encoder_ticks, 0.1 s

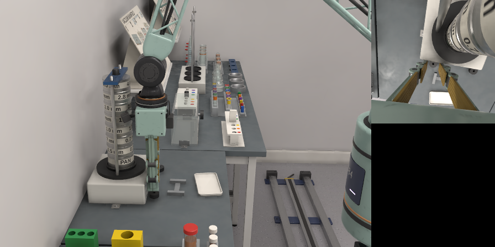R joints -2 47 114 0 19 -1, 732 22 64, 0 0 -100, 4 -100 0, 41. Torso joints 150. Camera 594 1161 703, 3 -93 -37, -100 -4 0
2029,2579,3345,2053,2266,2039,41,150

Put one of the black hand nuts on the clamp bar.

2029,2591,3345,2055,2254,2037,41,150
